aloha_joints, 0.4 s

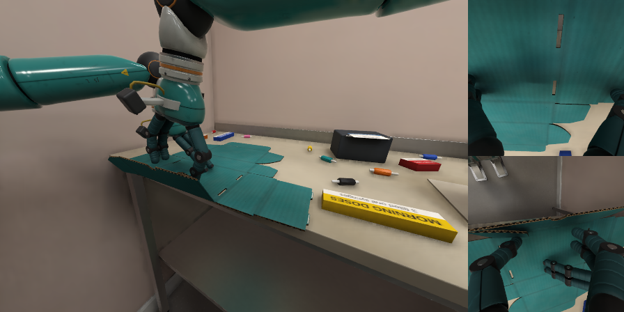R joints 109 6 -72 74 83 -77 10, 404 237 51, 5 24 -97, 16 95 25, 79, tips 0 -48 146, 12 48 147, -12 48 147. L joints 55 66 -28 100 -109 92 117, 518 332 -2, 15 -4 -99, 17 99 -1, 126, tips 0 101 126, 12 -103 128, -12 -102 129. Torso joints 440. Base. Head 22 19. Camera 190 35 161, 88 35 -32, 37 -93 0
[0.960, 1.153, -0.496, 1.750, -1.908, 1.613, 2.043, 1.00, 0.000, 0.101, 0.126, 0.012, -0.103, 0.128, -0.012, -0.102, 0.129, 1.900, 0.107, -1.255, 1.292, 1.456, -1.343, 0.174, 0.62, 0.000, -0.048, 0.146, 0.012, 0.048, 0.147, -0.012, 0.048, 0.147, 0.440, 0.000, 0.000, 0.000, 0.382, 0.325]

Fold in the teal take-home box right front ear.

[0.953, 1.148, -0.510, 1.754, -1.926, 1.607, 2.033, 1.00, 0.000, 0.099, 0.128, 0.012, -0.098, 0.132, -0.012, -0.102, 0.129, 1.960, 0.261, -1.186, 1.468, 1.519, -1.402, 0.220, 0.39, 0.000, -0.033, 0.132, 0.012, 0.034, 0.136, -0.012, 0.034, 0.135, 0.440, 0.000, 0.000, 0.000, 0.379, 0.325]
